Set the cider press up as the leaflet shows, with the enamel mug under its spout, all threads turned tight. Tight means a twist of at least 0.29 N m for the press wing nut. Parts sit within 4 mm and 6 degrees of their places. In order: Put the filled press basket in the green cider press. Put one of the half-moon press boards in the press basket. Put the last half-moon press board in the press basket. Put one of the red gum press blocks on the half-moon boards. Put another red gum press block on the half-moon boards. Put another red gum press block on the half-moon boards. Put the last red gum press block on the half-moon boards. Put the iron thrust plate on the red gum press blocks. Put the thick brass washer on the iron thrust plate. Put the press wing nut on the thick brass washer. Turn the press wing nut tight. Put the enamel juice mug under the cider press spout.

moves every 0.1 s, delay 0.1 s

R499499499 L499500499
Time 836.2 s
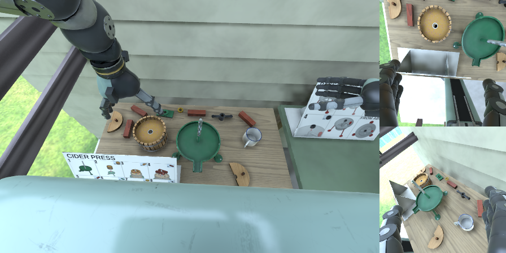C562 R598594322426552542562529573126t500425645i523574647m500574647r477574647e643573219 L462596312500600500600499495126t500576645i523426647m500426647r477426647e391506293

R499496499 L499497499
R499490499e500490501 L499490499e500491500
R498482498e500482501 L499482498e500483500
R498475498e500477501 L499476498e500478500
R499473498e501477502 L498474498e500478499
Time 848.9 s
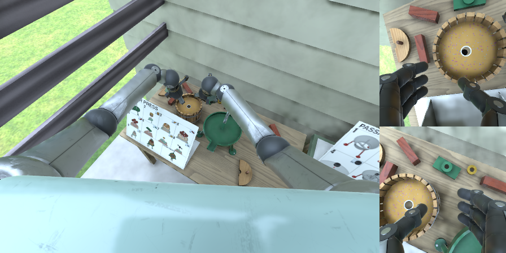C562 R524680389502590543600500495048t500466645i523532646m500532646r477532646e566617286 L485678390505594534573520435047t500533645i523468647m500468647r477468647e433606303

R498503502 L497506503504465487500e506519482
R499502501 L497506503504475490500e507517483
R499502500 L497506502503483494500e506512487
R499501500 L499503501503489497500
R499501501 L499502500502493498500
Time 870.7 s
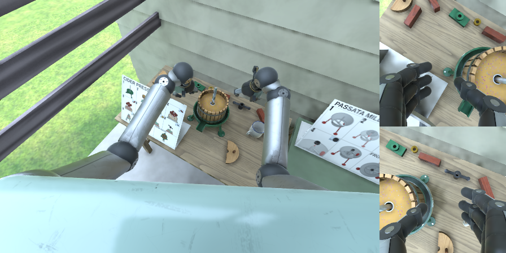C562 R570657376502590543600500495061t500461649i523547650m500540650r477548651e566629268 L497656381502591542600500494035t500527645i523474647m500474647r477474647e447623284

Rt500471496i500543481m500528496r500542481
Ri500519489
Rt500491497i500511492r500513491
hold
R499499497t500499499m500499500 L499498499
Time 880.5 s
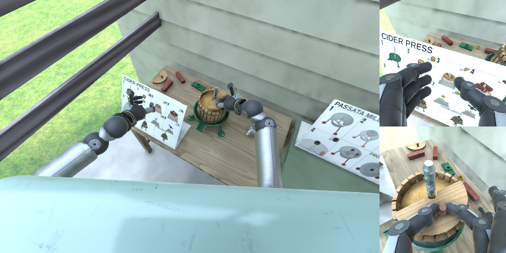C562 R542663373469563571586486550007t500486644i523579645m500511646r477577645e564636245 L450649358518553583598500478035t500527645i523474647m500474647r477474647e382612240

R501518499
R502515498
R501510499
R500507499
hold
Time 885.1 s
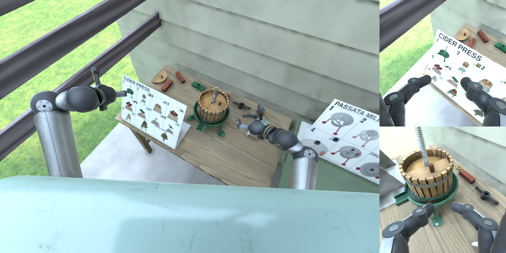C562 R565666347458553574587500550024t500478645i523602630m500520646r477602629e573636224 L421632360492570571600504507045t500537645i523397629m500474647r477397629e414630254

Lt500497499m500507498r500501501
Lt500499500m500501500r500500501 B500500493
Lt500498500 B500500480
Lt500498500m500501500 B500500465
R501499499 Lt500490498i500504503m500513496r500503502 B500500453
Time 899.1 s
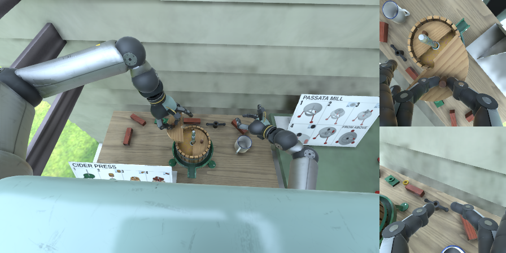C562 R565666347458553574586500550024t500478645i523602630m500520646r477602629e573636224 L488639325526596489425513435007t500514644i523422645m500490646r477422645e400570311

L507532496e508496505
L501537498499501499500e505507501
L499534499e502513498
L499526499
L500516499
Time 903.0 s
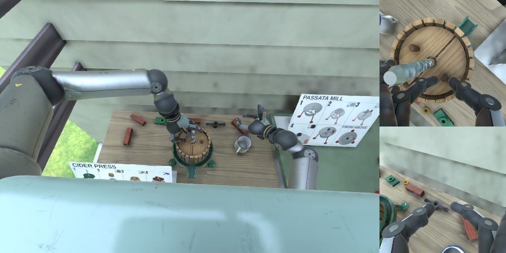C562 R565666347457553574586500550024t500478645i523602630m500520646r477602629e573636224 L497663321525596488419514443018t500519644i523419644m500484646r477419644e409574314

Li500487491r500487491
Li500489492r500490492
L499499500t500503500i500493494m500497500
L493499505t500506500i500496496m500493500r500496496
L486499513t500509500m500491500r500497498
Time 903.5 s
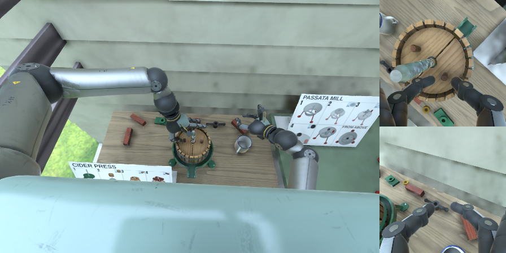C562 R565666347457553574586500550024t500478645i523602630m500520646r477602629e573636224 L497662321525596487419514443025t500522645i523399631m500480646r477401633e409574315

L478499523t500511500m500489500
L471499530t500512500i500498498m500489500r500496496
L465500534t500512500m500488500
L461500534499499500500t500513500i500498498m500488500r500498498
L458499531499497500500t500513500i500495495m500488500
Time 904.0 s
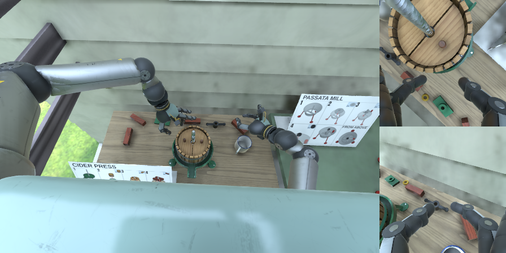C562 R565666347457553574586500550024t500478645i523602630m500520646r477602629e573636224 L484662335525596488419514443054t500536645i523403634m500465646r477398630e403570312

L457499528500495500500t500513500m500488500
L454499524500493501500t500513500m500488500e485491493
L452499521500492501500t500512500m500488500e485491493
L450501517499491501500t500513500m500488500
L450505512499489501500t500512500m500489500
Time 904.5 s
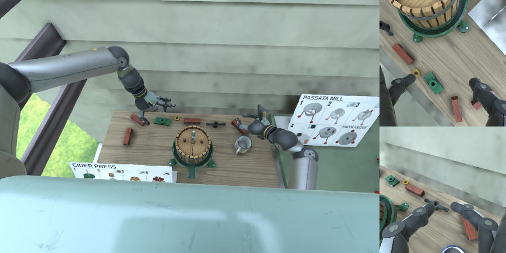C562 R565666347457553574586500550024t500478645i523602630m500520646r477602629e573636224 L460662351526596489425513435090t500554645i523402633m500446647r477397629e394566308

L451511509499486501500t500512500m500489500
L453518505499485501500t500510500m500490500
L457527500498484501500
L461533496498482501500t500505500
L466538493498482502500
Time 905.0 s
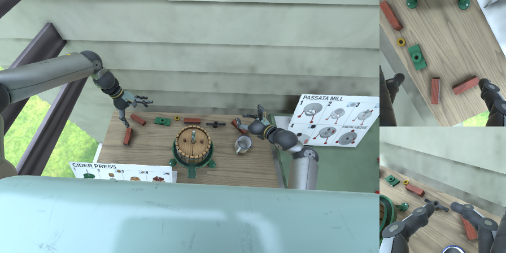C562 R565666347458553574586500550024t500478645i523602630m500520646r477602629e573636224 L434671356527596493444510418122t500570645i523402633m500430647r477397629e386569300

L468541491498482502500e497516490
L471541490499482501500
L472540490499482501500
L473538490499483501500
L475535491499485501500
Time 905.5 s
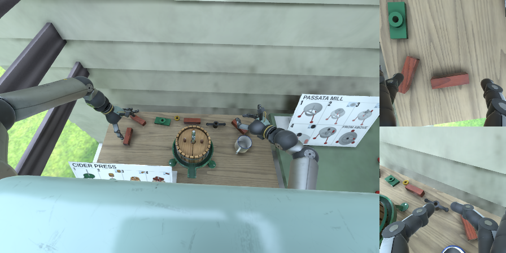C562 R565666347458553574586500550024t500478645i523602630m500520646r477602629e573636224 L416693352527596498475505403126t500573645i523402633m500429647r477397629e384579294

L482526493499488501500
L488518495499492501500
L494508498500496500500
hold
L501498499
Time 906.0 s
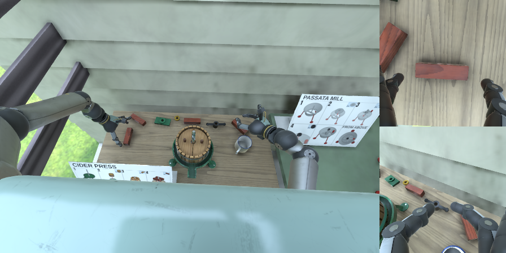C562 R565666347458553574586500550024t500478645i523602630m500520646r477602629e573636224 L407706349526596500494502400126t500573645i523402633m500429647r477397629e386586292

hold
hold
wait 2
L502499499
hold
hold
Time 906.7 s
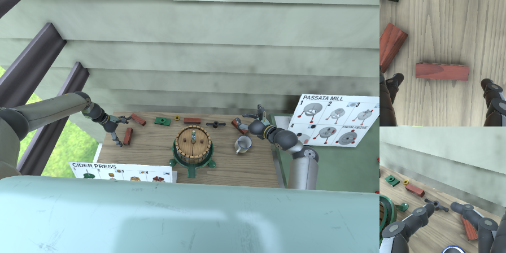C562 R565666347458553574586500550024t500478645i523602630m500520646r477602629e573636224 L407706349527596501494502400126t500573645i523402633m500429647r477397629e386586292

hold
L503505500500499501500
L505511501
L505515500
L503515499
L502512499
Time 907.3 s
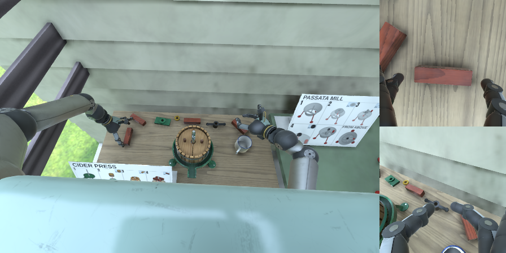C562 R565666347458553574586500550024t500478645i523602630m500520646r477602629e573636224 L408711350526597501495502400126t500573645i523402633m500429647r477397629e389589293

L501509499
L500505499
hold
hold
hold
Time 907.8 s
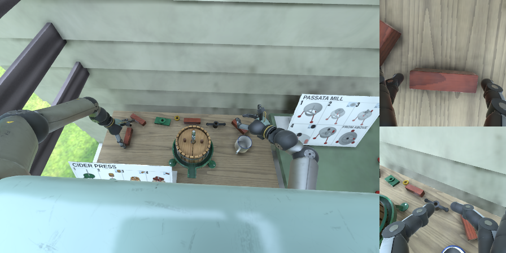C562 R565666347458553574586500550024t500478645i523602630m500520646r477602629e573636224 L409716350526597501495502400126t500573645i523402633m500429647r477397629e393593294

Lt500496500m500504500
Lt500493500m500507500
Lt500490500m500509500
Lt500490500m500510500
Lm500504500
Lm500501500
Lt500499501i500496497m500510501r500502502
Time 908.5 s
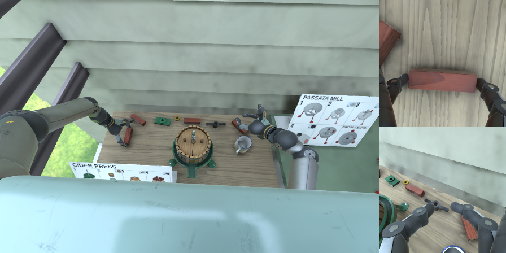C562 R565666347458553574586500550024t500478645i523602630m500520646r477602629e573636224 L409716350526597501495502400106t500562645i523402633m500439647r477397629e393593294

Lt500493503i500499500m500522502r500506505
Lt500487503i500503503m500530501
Lt500485503i500507506m500525501r500506505
Lt500480501i500508506m500527499r500506505
Lr500507505
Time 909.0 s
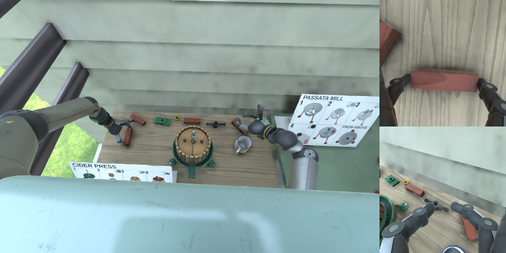C562 R565666347458553574586500550024t500478645i523602630m500520646r477602629e573636224 L409715350526597501495502400103t500564646i523405636m500444647r477404634e393593295

L501500499501499500500i500504503r500507505
Lt500482501r500507504
Lt500483502m500526500r500507504
L501494499t500485502m500525500r500507504
L501486499m500523500r500507504
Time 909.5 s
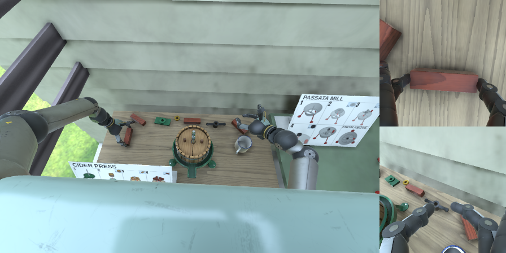C562 R565666347458553574586500550024t500478645i523602630m500520646r477602629e573636224 L409715350526597501496502400102t500563645i523411640m500443647r477414641e393593294

L503474501500502500500t500486502m500522500
L507462502500504500500m500521500e483475500
L514456504500508500500t500487502
L523455506500514500500t500485502r500501500
L529457508500517500500t500482502m500525500
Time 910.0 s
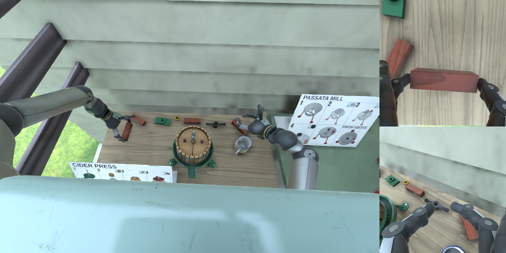C562 R565666347458553574586499550024t500478645i523602630m500520646r477602629e573636224 L413698352526597500487503401103t500563645i523411640m500443647r477420645e385583293

L532456510500518500500t500481502m500526500r500501500
L532457510499518500500t500481502m500527500r500502500
L531457510499518500500
L531458509499518500500e517479522
L533460508500518500500e519478523
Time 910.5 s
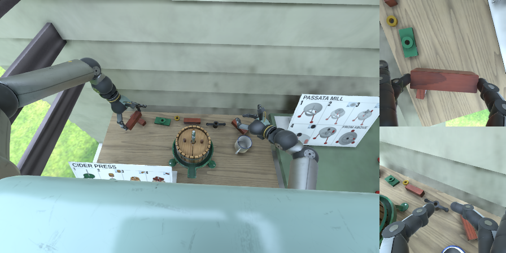C562 R565666347458553574586500550024t500478645i523602630m500520646r477602629e573636224 L430675357524597491454503411102t500563645i523411640m500443647r477423645e387572300

L536464507500518500500
L538470504499517500500
L542475501499518500500e530483522
L544481498500518500500e532478523
L547487495500518500500e535483521
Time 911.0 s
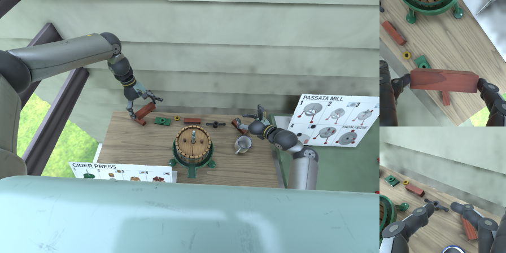C562 R565666347458553574587500550024t500478645i523602630m500520646r477602629e573636223 L450659359519597483427503432102t500563645i523411640m500443647r477423645e399562312

L549493492500518500500e537493518
L550497489500517500500e539497517
L550498486500517499500
L549499482500518499500
L548499478500518500500e541494512
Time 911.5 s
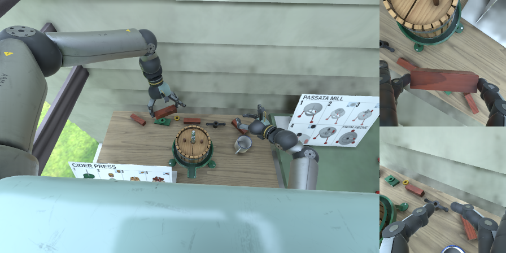C562 R565666347458553574587500550024t500478645i523602630m500520646r477602629e573636223 L477656353513597478408503460102t500563645i523411640m500443647r477423645e417556321

L545499474500518500500e539490509
L542499470500518500500e535493505
L538499468500517500500
L536498468500516500500
L529498474500513499500
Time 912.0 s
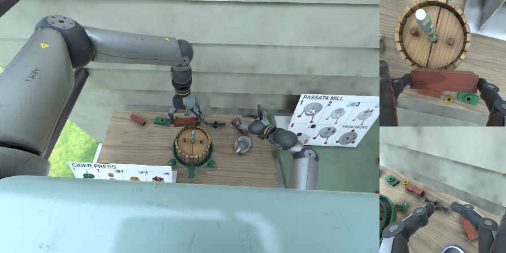C562 R565666347457553574586500550024t500478645i523602630m500520646r477602629e572636223 L500656338504597475400502493102t500563645i523411640m500443647r477423645e436553324

L521499481500509499500
L511500489500505500500
L503500494
L499499498
hold
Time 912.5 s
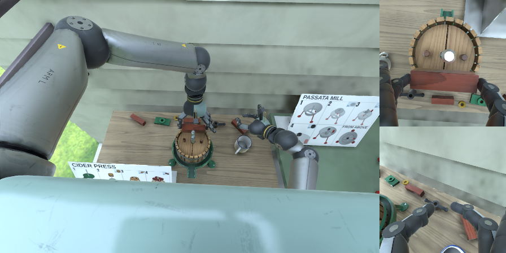C562 R565666347457553574586500550024t500478645i523602630m500520646r477602629e572636224 L508656331501597474400502505102t500563645i523411640m500443647r477423645e445554325

hold
hold
L499499499500501500500
L498499499
L497499499
hold
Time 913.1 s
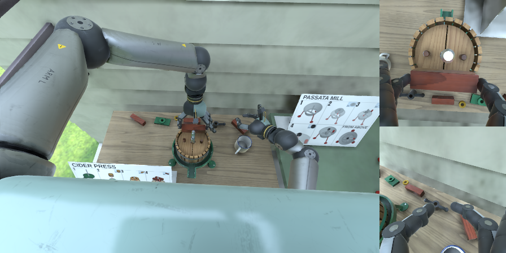C562 R565666347457553574586500550024t500478645i523602630m500520646r477602629e572636224 L508656331501597474400502506102t500563645i523411640m500443647r477423645e445554325

hold
hold
L500501493500499500500
L500505489
L499511490
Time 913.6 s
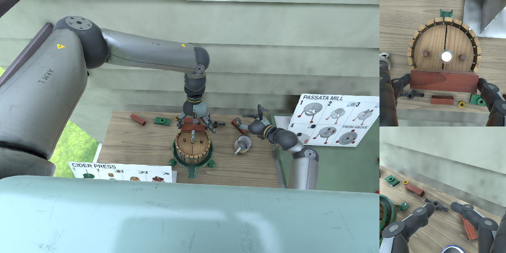C562 R565666347457553574586500550024t500478645i523602630m500520646r477602629e572636223 L508656330501597474400502505102t500563645i523411640m500443647r477423645e444554325

L499515494
L499517497
L499516498
L499512499
L499507499
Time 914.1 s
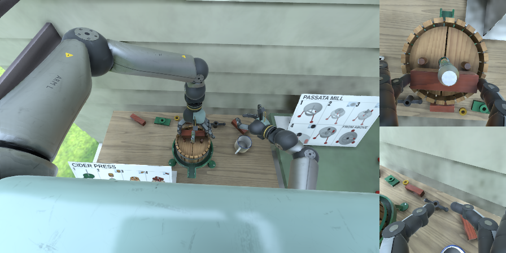C562 R565666347457553574586500550024t500478645i523602630m500520646r477602629e572636224 L508665327501597474400502505102t500563645i523411640m500443647r477423645e445560324

L499503498
L499501498
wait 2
L499500499t500490502m500513501
Lt500499500m500500501
Lt500501500m500499500
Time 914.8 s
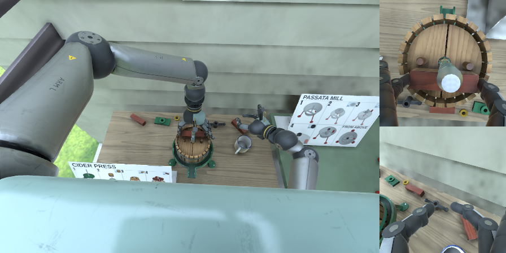C562 R565666347457553574586500550024t500478645i523602630m500520646r477602629e572636224 L508666328501597474400502505103t500563645i523411640m500443647r477423645e445561324

L499498498
L500492498t500501500m500501500
L500485499t500501500i500499499m500499500r500498499
L499483499t500505500i500497498m500494500r500494497
L499484499t500505500i500494496m500492500r500485492
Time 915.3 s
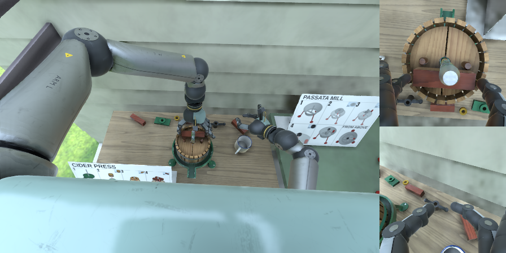C562 R565666347457553574586500550024t500478645i523602630m500520646r477602629e572636224 L508663327501597474400502505108t500566645i523412640m500441647r477422644e445559324

L499490499i500489491r500486492
Lt500501500i500491493r500485491
Lt500499500i500494495r500491494
Lr500493495
Rt500497500m500503500 L498499499i500496497r500494495
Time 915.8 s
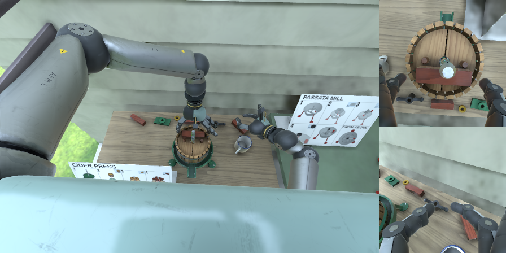C562 R565666347457553574586500550024t500478645i523602630m500520646r477602629e572636224 L508659327501597474400502505119t500570645i523404635m500433647r477403633e444557324

R499500499500499499500t500494500m500506500 L492497502e496494500
R499500499499497499500t500491500m500509500 L484493506
R499501500498496499500t500489500m500511500 L475489511i500496496
R499502500498495499500t500488500m500512500 L468486514i500496496
R499503499497494498500t500488500m500512500 L461484515
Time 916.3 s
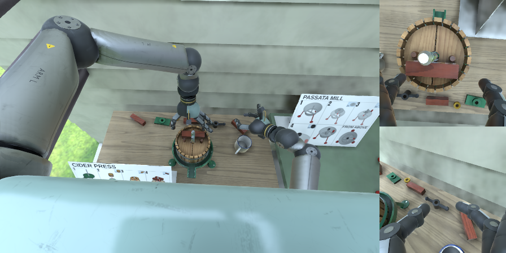C562 R565667347455554571584500554044t500469645i523602630m500530646r477602629e575635225 L500656331501597474400502505118t500569645i523402633m500433647r477398629e439554325

R500503500497493497500t500487500m500512500 L456483511
R500504500496492497500t500487500m500512500 L454484502
R500504499496491497500t500487500m500512500 L455486492e461487490
R500504499496491496500t500487500m500512500e525492517 L455488483e458487487
R499504500497491496500t500488500m500511500e529488515 L457489478e459489485
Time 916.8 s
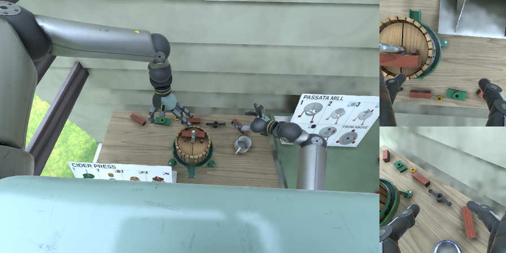C562 R565669347448561560575499566079t500451645i523602630m500548647r477602629e584633232 L476648333501597475400503505118t500569645i523402633m500433647r477398629e419546321

R500503500497492497500t500487500m500511500e526488516 L458489477e463483483
R500503500497492497500t500488500m500511500 L458490476e465482481
R500503500498493498500t500488500m500512500e517492514 L462490478499500500500
R500502500498495498500m500511500 L467491481
R500501499498497498500t500494501e513494508 L475494485
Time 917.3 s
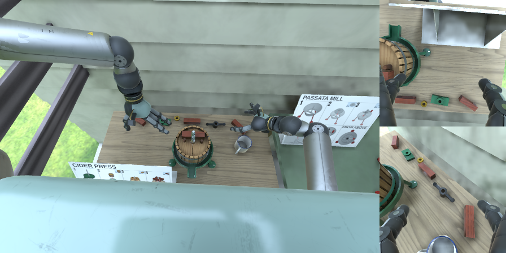C562 R565673347444567549565499576115t500434645i523602630m500566647r477602629e596629239 L454643322501597474400503505118t500569645i523402633m500433647r477398629e397539311

R500500499499497499500t500495500 L483495490
L491497494
Re503498502
hold
hold
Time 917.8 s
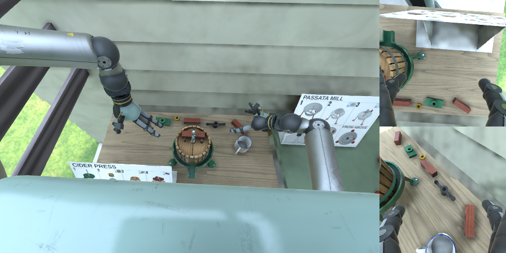C562 R565673347443569546562499578126t500428645i523602630m500571647r477602629e600627242 L448641318501597474400503505118t500569645i523402633m500433647r477398629e389538305

hold
hold
R498499499
hold
hold
hold
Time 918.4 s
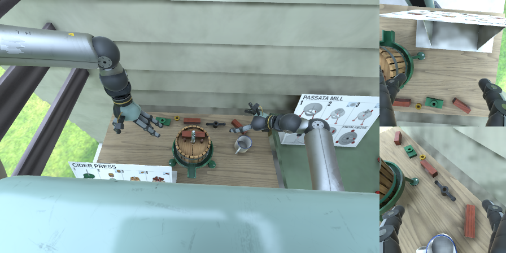C562 R565673347443568546562499578126t500427645i523602630m500571647r477602629e600626241 L448642318501597474400502505118t500569645i523402633m500433647r477398629e389538305

R499501499 L500502499
R499507499e500507502 L500507499e502507501
R500514499e501516502 L500514499e501515501
R500521499e500522502 L500521499e501521501
R500525500e499522501 L500526499e502524502
R500524499e499521501 L499524499e501523502
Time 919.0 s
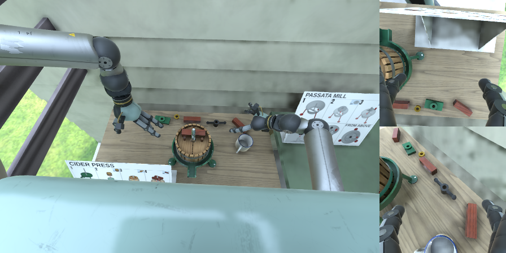C562 R565673347443569546562499578126t500427645i523602630m500571647r477602629e600626242 L448642318501597474400503505118t500569645i523402633m500433647r477398629e390538306

R500522499e499521501 L499522499e501522501
R500519499e500521501 L500520499e501521501
R500519499e500521502 L500520498e501521501
R500519499e500521502 L500519498e501521500
R500517499e500521502 L500517499e500520500
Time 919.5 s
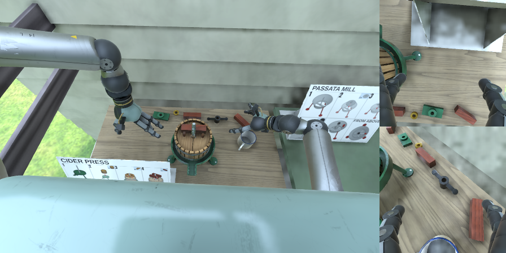C562 R565674347443568546562499578126t500427645i523602630m500571647r477602629e600627241 L448643318501597474400502505118t500569645i523402633m500433647r477398629e390539306

R500511499e501518502 L500511500e500516500
R500505499e501509502 L500505499
hold
hold
hold
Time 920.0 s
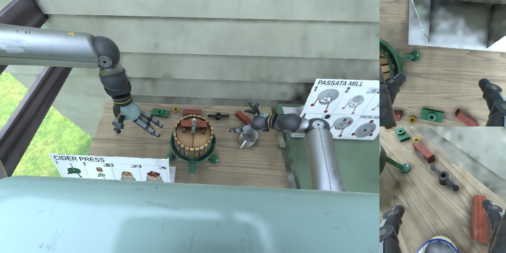C562 R565673347443568546562499578126t500428645i523602630m500571647r477602629e600626241 L448641318501597474400503505118t500569645i523402633m500433647r477398629e389538305

hold
R501499502499497498500
R503499504498494497500e514490518
R506499506497490495500e522482527
R508499508497487493500e524476535
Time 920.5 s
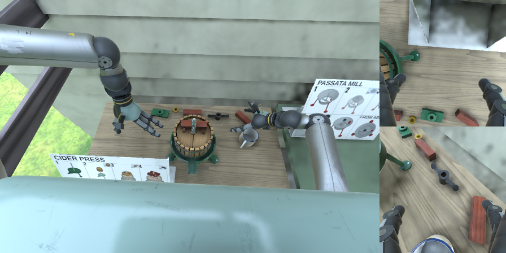C562 R566673349443571541557499582126t500428645i523602630m500571647r477602629e603624245 L448642318501597474400502505118t500569645i523402633m500433647r477398629e390538306

R510498510497485492500e523471540
R510499510496484492500e520468543
R510498510497484491500e514467544
R510498510497484491500e508467543 L499499499
R509498509497484491500e503467542
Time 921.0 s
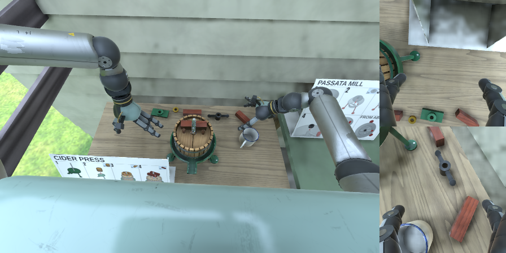C562 R571673354446582520531498595126t500428645i523602630m500571647r477602629e614609265 L448642318501597474400502505118t500569645i523402633m500433647r477398629e389538305

R508498510498484491500e498469540
R508498510499483490500e493470539
R508498510499483490500e489470537
R508498509500484491500e487472534
R507498509501484491500e485473532
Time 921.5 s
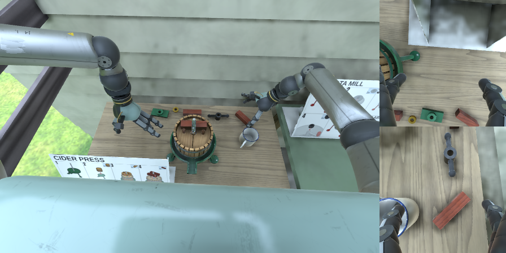C562 R576673359457590502499498600126t500428645i523602630m500571647r477602629e614592285 L448641318501597474400502505118t500569645i523402633m500433647r477398629e389538305

R507500508501484490500e483476527
R505502507502484490500e483480524
R503506504503484491500e486485518
R501508502504483491500e488488514
R501511500504484491500e489494510
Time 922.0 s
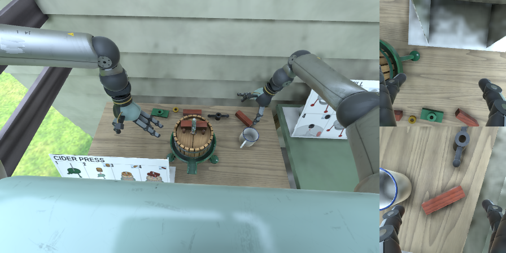C562 R580675363474596494469497595126t500428645i523602630m500571647r477602629e607581298 L448641318501597474400502505118t500569645i523402633m500433647r477398629e389538305

R500512500504484492500
R499512500504485492500
R499510500504486493500
R499508498503489494500
R500505498502493496500
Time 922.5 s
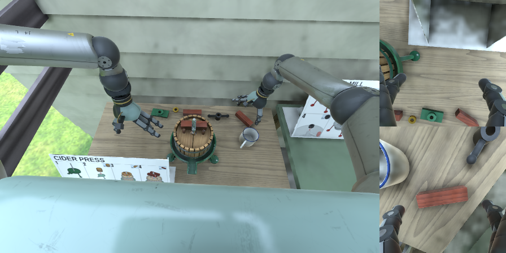C562 R580681364489599496443497582126t500428645i523602630m500571647r477602629e604580301 L448642318501597474400502505118t500569645i523402633m500433647r477398629e389538305

R500502498501497498500
R500500499
hold
hold
R499505498500499500500
R498512498
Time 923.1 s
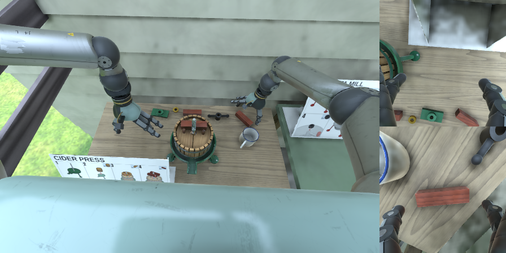C562 R580683364492600497439497579126t500428645i523602630m500571647r477602629e603580301 L448642318501597474400503505118t500569645i523402633m500433647r477398629e389538305

R498516498500499500500
R499515499
R500513499
R500510499
R500505498
